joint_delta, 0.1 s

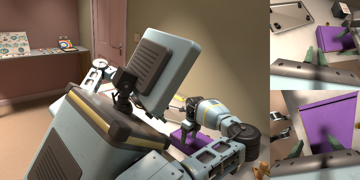R joints 134 15 -100 86 -79 84 -23, 540 -34 79, 1 0 -100, 100 3 1, 82. L joints 150 45 -115 133 -125 57 88, 511 123 123, 64 -27 -72, -29 -95 10, 16. Torso joints 318. Base. Camera -198 -473 700, 58 71 -40, 78 -62 5

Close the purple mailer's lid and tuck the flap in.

R519498508489507521497501 L510524494470550427373507 B500500500
